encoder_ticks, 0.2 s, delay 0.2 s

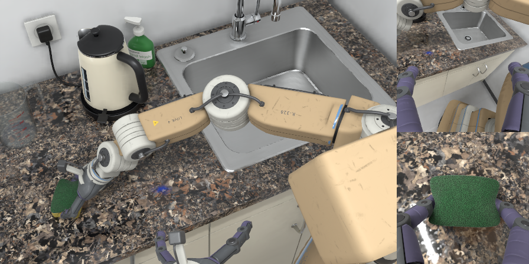R joints 89 5 -112 48 -39 -6 -149, 657 -117 930, 59 17 -79, 28 -96 0, 70, tips 0 -43 146, 0 44 147. L joints 86 30 -44 141 -69 -2 -127, 276 -10 1205, 15 -87 -48, -91 -31 28, 126, tips 0 75 146, 0 -74 147. Torso joints 533. Camera 142 340 1941, 23 -58 -78, -94 -35 -1
3066,2108,773,2595,1600,1981,352,70,0,-43,146,0,44,147,3021,2388,1553,3657,1264,2028,604,126,0,75,146,0,-74,147,533

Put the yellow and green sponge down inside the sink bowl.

3145,2282,793,2800,1548,1948,386,54,0,-38,146,0,36,146,3022,2387,1553,3658,1264,2028,605,126,0,75,146,0,-74,147,533
